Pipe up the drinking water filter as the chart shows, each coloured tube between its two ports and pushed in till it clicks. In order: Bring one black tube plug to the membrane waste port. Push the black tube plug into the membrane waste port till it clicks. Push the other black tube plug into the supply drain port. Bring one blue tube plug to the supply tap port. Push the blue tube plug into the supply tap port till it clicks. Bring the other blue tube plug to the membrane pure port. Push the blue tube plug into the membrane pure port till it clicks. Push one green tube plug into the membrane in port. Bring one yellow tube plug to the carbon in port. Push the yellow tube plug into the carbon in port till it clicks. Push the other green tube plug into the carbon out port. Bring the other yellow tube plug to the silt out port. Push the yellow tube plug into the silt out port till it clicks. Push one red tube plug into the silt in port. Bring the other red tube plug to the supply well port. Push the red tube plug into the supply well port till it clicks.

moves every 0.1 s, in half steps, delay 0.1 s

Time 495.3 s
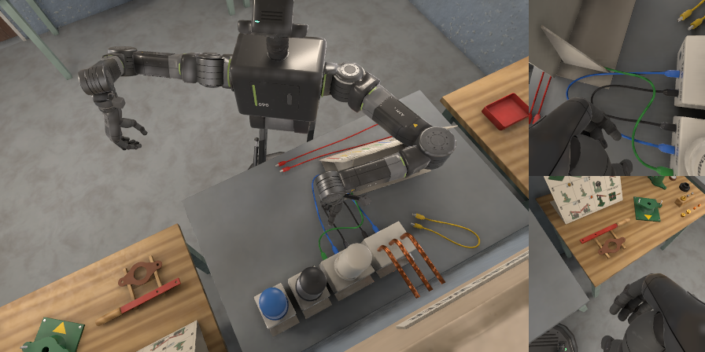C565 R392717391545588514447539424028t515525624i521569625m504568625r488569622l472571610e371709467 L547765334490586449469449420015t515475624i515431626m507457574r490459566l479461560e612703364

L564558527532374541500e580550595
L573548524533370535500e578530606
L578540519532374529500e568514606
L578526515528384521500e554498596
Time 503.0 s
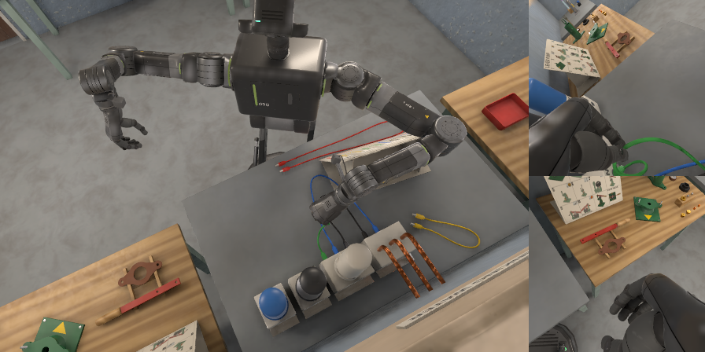C565 R393717391545588514447539424028t515525624i521569625m504568625r488569622l472571610e371709467 L536755335505600501592495539000t514459626i516445627m506455563r490457556l478459551e625712378

hold
L500498500502500500500
hold
L498498498500498500500
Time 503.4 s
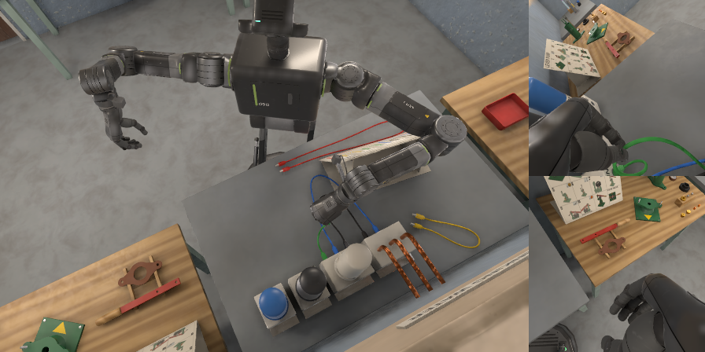C565 R393717391545588514447539424028t515525624i521569625m504568625r488569622l472571610e371709467 L536755335505600502592495539000t514459626i516445627m506455563r490457556l478459551e625712378

L489496496498486502500
L477494496498472502500
L466492494500464502500
L464492494500462502500
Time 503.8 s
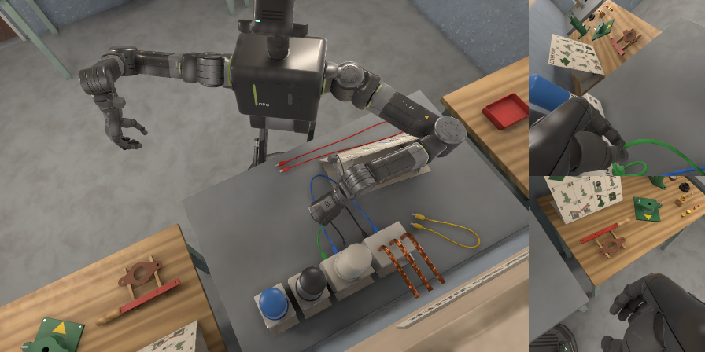C565 R393717391545588514447539424028t515525624i521569625m504568625r488569622l472571610e371709467 L534755335504600502588495547000t514459626i516445627m506455563r490457556l478459551e624712377

L466490492498462502500
L466492494498462500500
L464500494497462496500e458494457
L461510497499462492500e446498449
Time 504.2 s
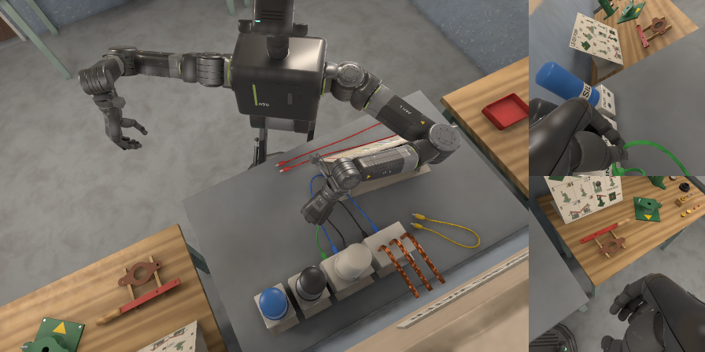C565 R393717391545588514447539424028t515525624i521569625m504568625r488569622l472571610e371709467 L527753334503600502573496568000t514459626i516445627m506455563r490457556l478459551e619712371

L459514495498462490500
L457516496498462488500
L457516496498462488500
L459516497498462490500
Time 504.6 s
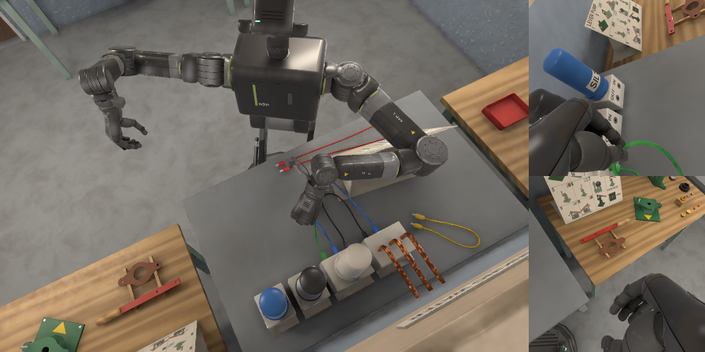C565 R392717391545588514447539424028t515525624i521569625m504568625r488569622l472571610e371709467 L519756333508600502554493584000t514459626i516445627m506455563r490457556l478459551e607713361

L467524500500464490500i511547468
L474532503504464489500
L480538504506466489500
L480538504506466489500
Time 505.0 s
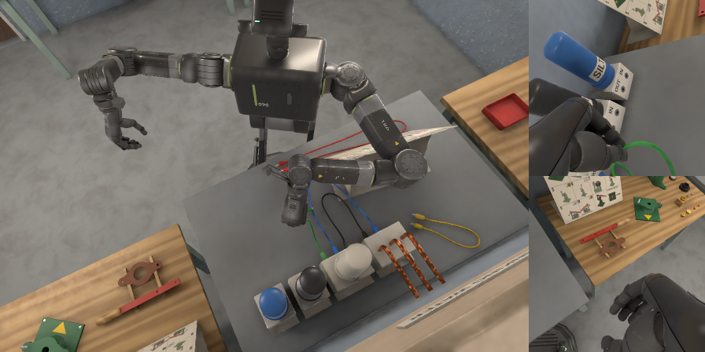C565 R392717391545588514447539424028t515525624i521569625m504568625r488569622l472571610e371709467 L512760333515599506531490595000t513459626i516445627m506455563r490457556l478459551e593715353

L480538504506466489500
L480538504506464489500e434516483
L480540504506466489500e436504485
L481540505506468489500e436490485
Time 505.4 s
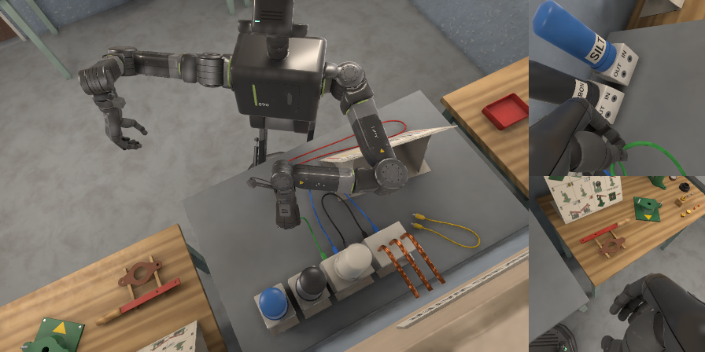C565 R392717391545588514447539424028t515525624i521569625m504568625r488569622l472571610e371709467 L508768334520597514507484599000t513459626i516445627m506455563r490457556l478459551e580719349

L487544504506476489500e449488489
L493550507508486490500i511547468e460494493
L495554507509492492500e469506497
L497556509509494492500
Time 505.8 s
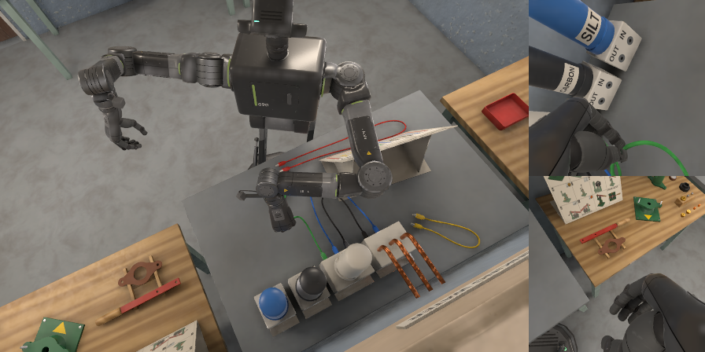C565 R392717391545588514447539424028t515525624i521569625m504568625r488569622l472571610e371709467 L505776336524594522489480597000t513459626i516445626m506455563r490457556l478459551e570717347

L495556509509494492500
L497552509509494492500
L497534507
hold
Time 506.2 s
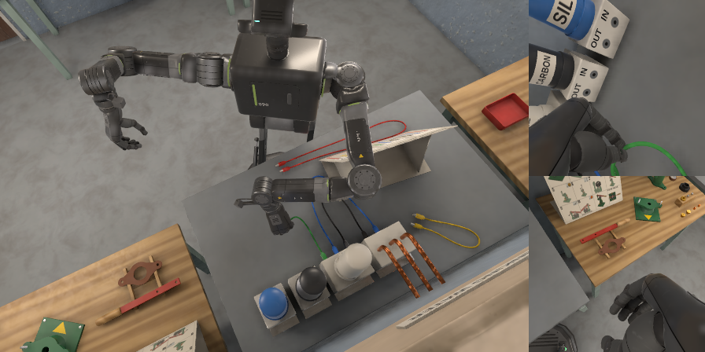C565 R392717391545588514447539424028t515525624i521569625m504568625r488569622l472571610e371709467 L504787337529591529484475595000t513459626i516445626m506455563r490457556l478459551e565722347

L502500500500500500500
hold
L502498500
hold
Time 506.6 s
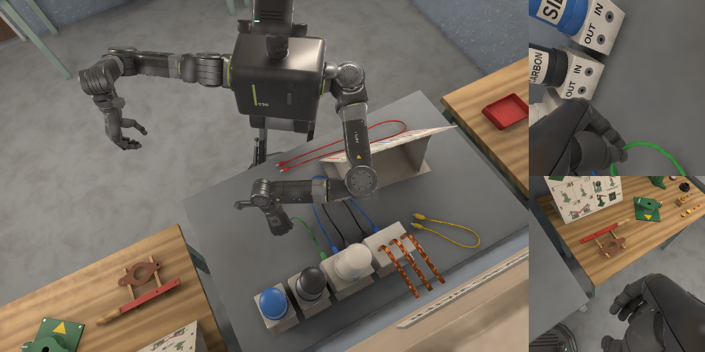C565 R392717391545588514447539424028t515525624i521569625m504568625r488569622l472571610e371709467 L504789338529591530483474595000t513459626i516445626m506455563r490457556l478459551e564723348

Lt508456476i510543473m500500501r500500501l500500501
Lt505478490i505523489m500502503r500501502l501501503
Lt502505498i500497498m500500506r500502505l501502507
Lt502515499i499486499m500501506r500502508l500501504
Lt503516498i499485498l500501502
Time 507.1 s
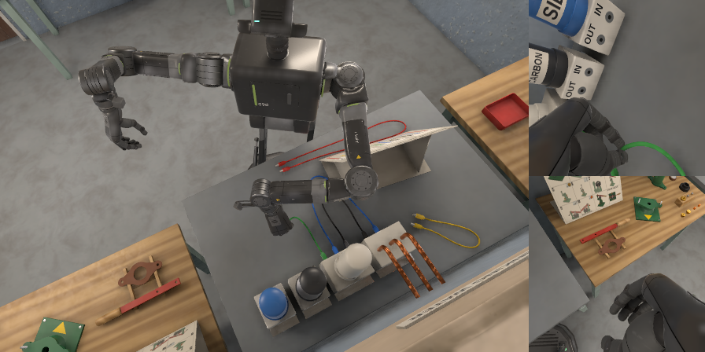C565 R392717391545588514447539424028t515525624i521569625m504568625r488569622l472571610e371709467 L504789338529591530483474595000t513462625i516443626m506456567r490459560l479460555e564723348

Lt501514499m500500502r500500504l500500502
Lt500504500i499496500m500500502r500500502
Li500501501m500500502
Lt500498501m500500502l501500502
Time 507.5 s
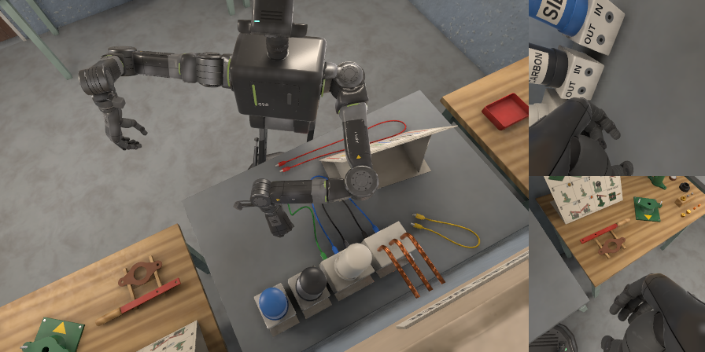C565 R392717391545588514447539424028t515525624i521569625m504568625r488569622l472571610e371709467 L504789338529591530483474595018t515477624i515429625m506457571r490460566l478460558e564723348

Lm500500502
L502490502t500499500m500500502
L502474502498504502500m500500502
L502458502497506505500
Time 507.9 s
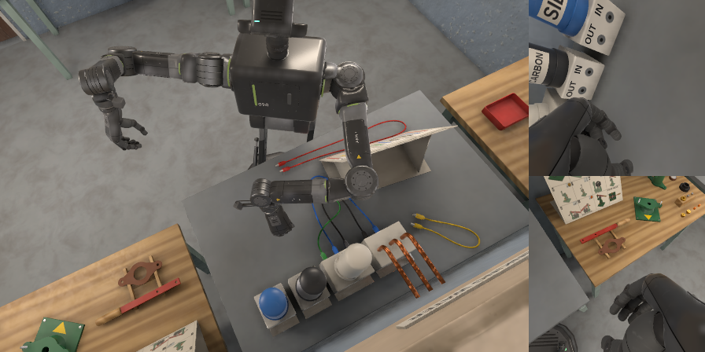C565 R392717391545588514447539424028t515525624i521569625m504568625r488569622l472571610e371709467 L504788338529591530483474595016t515475625i515431625m506457573r490460566l479461559e564723348

L502452500497508505500e511464494
L504452501495510507500e515450493
L505456503492518512500e528448495
L507458505491522516500e543462501
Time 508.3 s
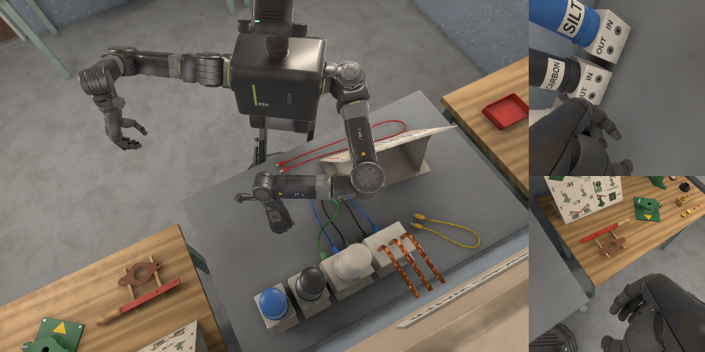C565 R392717391545588514447539424028t515525624i521569625m504568625r488569622l472571610e371709467 L504780338527593525490477597015t515475624i515431625m506457574r490460566l479461559e566717347

L509460505491526518500e545470504
L509458506491526518500e552478507
L509460506491526518500e550482509
L507466505492520514500
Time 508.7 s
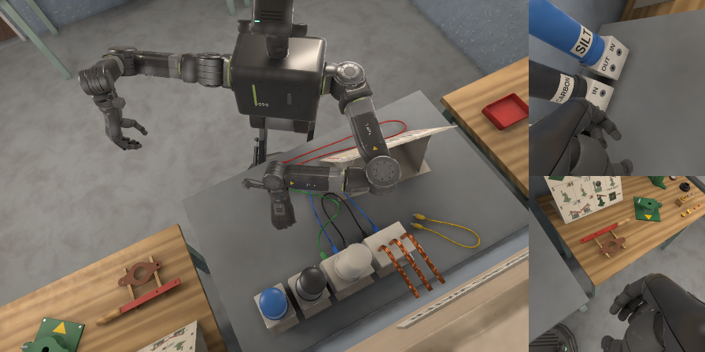C565 R393717391545588514447539424028t515525624i521569625m504568625r488569622l472571610e371709467 L505772338520597515509483598015t515475624i515431625m506457574r490460566l479461559e575710347

L504482501
L502494500498504502500
hold
hold
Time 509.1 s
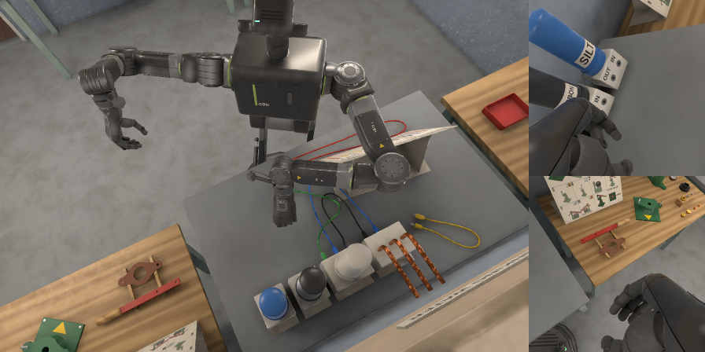C565 R392717391545588514447539424028t515525624i521569625m504568625r488569622l472571610e371709467 L505769339516598511517486598015t515475624i515431625m506457574r490460566l479461559e581709348

L521500494497498505500
L545500488492498512500
L579502476485498519500
L602504466480498524500
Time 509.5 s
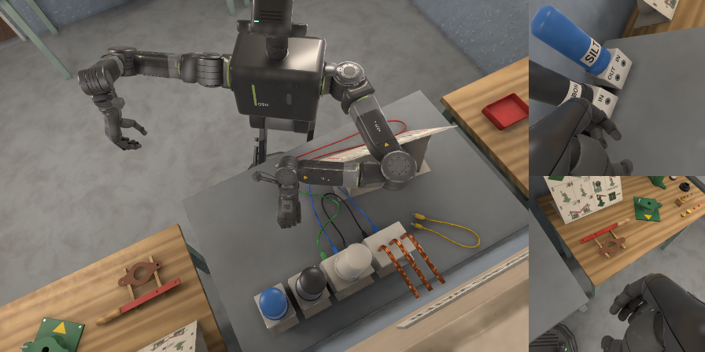C565 R392717391546588514447539424028t515525624i521569625m504568625r488569622l472571610e371709467 L510769337512599508517490598015t515475624i515431625m506457574r490460566l479461559e586709350

L614506457476496527500e645510584
L614502453472496527500e635508598
L610496456470494526500e621508607
L611490462467494522500e608504615
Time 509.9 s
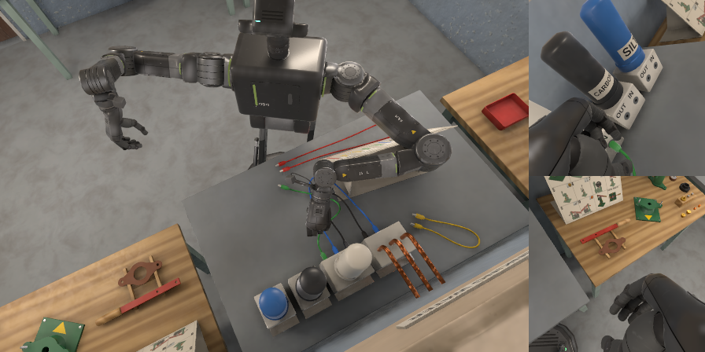C565 R393717391545588514447539424028t515525624i521569625m504568625r488569622l472571610e371709467 L530770328494599491514509599015t515475624i515431625m506457574r490460566l479461559e612711364

L612480470467494520500
L616474477467494518500
L614470488468496516500
L615468498470496513500
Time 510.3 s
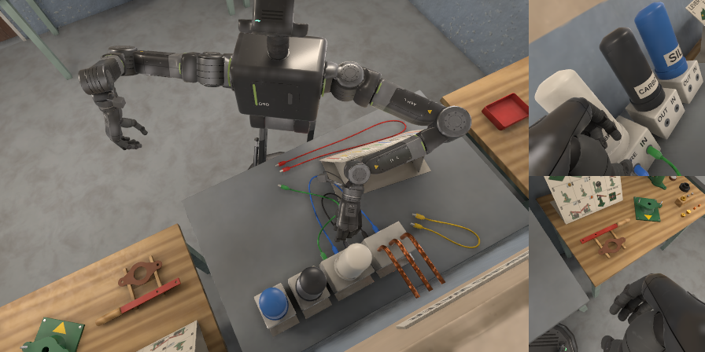C565 R393717391545588514447539424028t515525624i521569625m504568625r488569622l472571610e371709467 L551766321482594470508532594015t515475624i515431625m506457574r490460566l479461559e631711387

L615468508476500512500
L615470516480502512500
L613476520486504511500e521472628
L612482523490506510500
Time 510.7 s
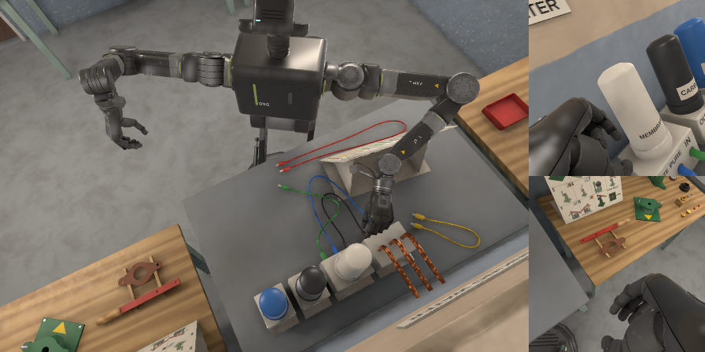C565 R393717392545588514447539424028t515525624i521569625m504568625r488569622l472571610e371709467 L573760322475586455505547588015t515475624i515431625m506457574r490460566l479461559e641706413

L607488521494508511500
L603496522500510510500
L602506523504512511500
L597512521508512513500
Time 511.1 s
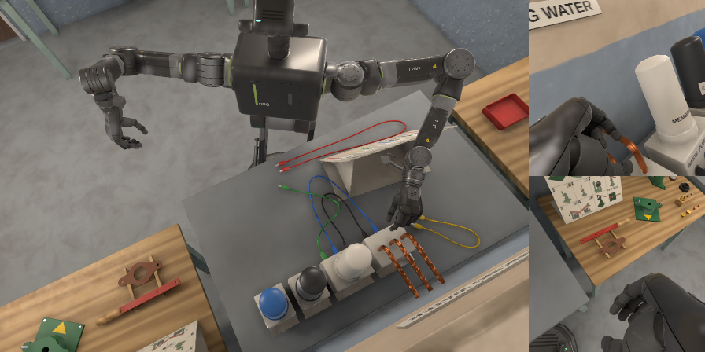C565 R393717392545588514447539424028t515525624i521569625m504568625r488569622l472571610e371709467 L594758327466582454506550586015t515475624i515431625m506457574r490460566l479461559e642703434

L597518519510514512500
L597524517514516512500
L596532515518516511500
L594540514522518512500
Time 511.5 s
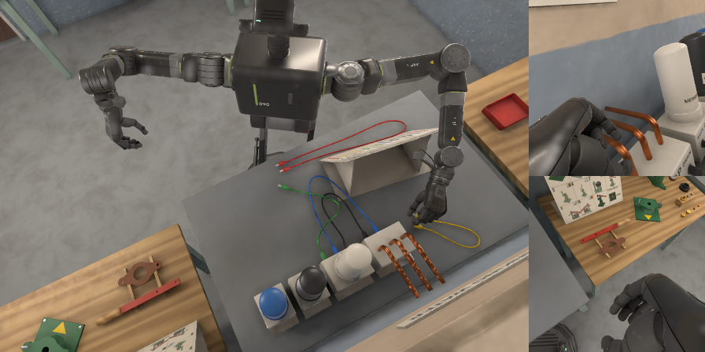C565 R393717392545588514447539424028t515525624i521569625m504568625r488569622l472571610e371709467 L612762331456582464511544589015t515475624i515431625m506457574r490460566l479461559e641705441

L589550511526518512500
L583558508530518511500
L574564505532516509500
L565568503534514506500
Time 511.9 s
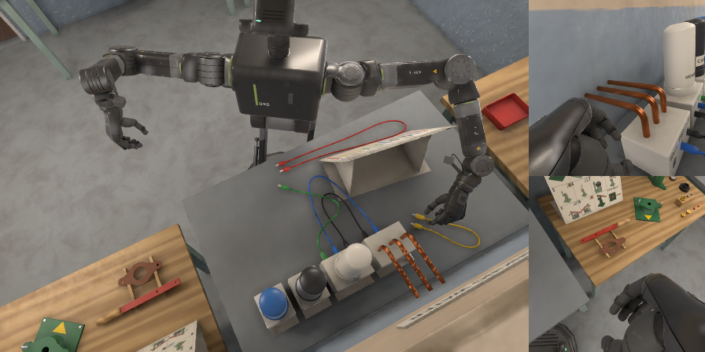C565 R393717392545588514447539424028t515525624i521569625m504568625r488569622l472571610e371709467 L629772335446583485519529594015t515475624i515431625m506457574r490460566l479461559e642705431

L555572498535512502500
L544574496536512498500
L528562495530508497500
L516546497522506496500
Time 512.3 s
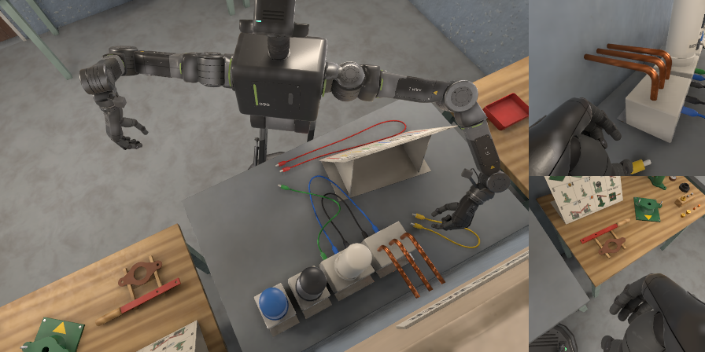C565 R393717391545588514447539424028t515525624i521569625m504568625r488569622l472571610e371709467 L640786335445583508526508596015t515475624i515431625m506457574r490460566l479461559e640708411

L508526499511502496500
hold
hold
L498498498
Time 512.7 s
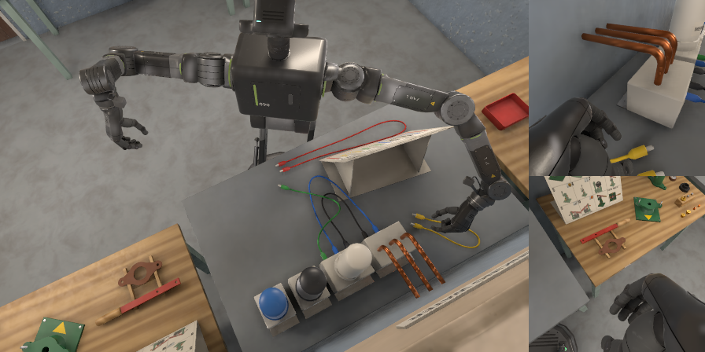C565 R393717391545588514447539424028t515525624i521569625m504568625r488569622l472571610e371709467 L641790336446583515528500596015t515475624i515431625m506457574r490460566l479461559e638711402

hold
L491508497
L479528498502498500500
L465544498502496500500
